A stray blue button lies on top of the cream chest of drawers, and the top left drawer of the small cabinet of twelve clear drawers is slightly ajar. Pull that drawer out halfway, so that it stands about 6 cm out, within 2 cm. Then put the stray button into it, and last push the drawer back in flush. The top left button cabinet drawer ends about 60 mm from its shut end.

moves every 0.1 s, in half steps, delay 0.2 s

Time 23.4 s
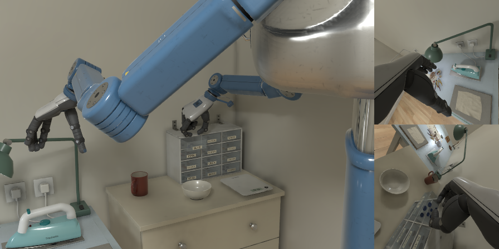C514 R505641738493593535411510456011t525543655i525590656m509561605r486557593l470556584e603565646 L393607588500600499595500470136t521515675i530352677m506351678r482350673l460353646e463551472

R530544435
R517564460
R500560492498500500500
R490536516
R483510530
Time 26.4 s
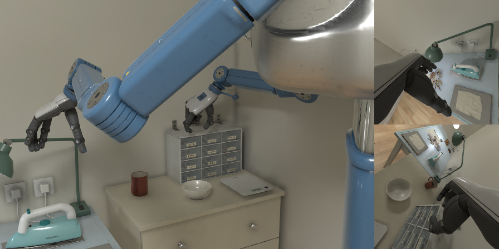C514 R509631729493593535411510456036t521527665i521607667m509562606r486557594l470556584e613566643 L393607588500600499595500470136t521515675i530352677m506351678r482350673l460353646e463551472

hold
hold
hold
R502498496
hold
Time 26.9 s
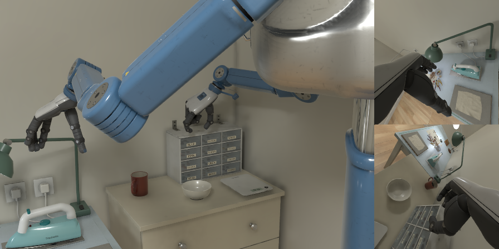C514 R509631729493593535411510456037t522526665i521607667m509562606r486557594l470556584e613565643 L393607587500600499595500470136t521515675i530352677m506351678r482350673l460353646e463551472

R502496496
hold
hold
hold
hold
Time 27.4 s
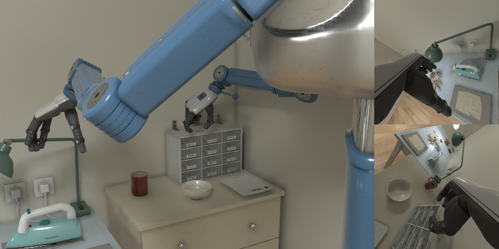C514 R509631729493593535411510456037t522526665i521607667m509562606r486557594l470556584e613566643 L393607588500600499595500470136t521515675i530352677m506351678r482350673l460353646e463551472

hold
hold
hold
hold
hold
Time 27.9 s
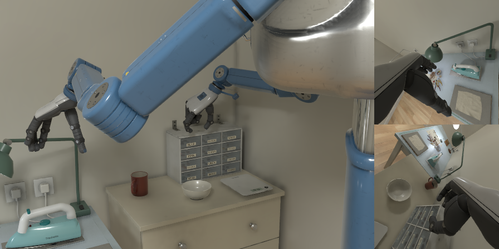C514 R509631729493593535411510456037t522526665i521607667m509562606r486557594l470556584e613565643 L393607587500600499595500470136t521515675i530352677m506351678r482350673l460353646e463551472

done
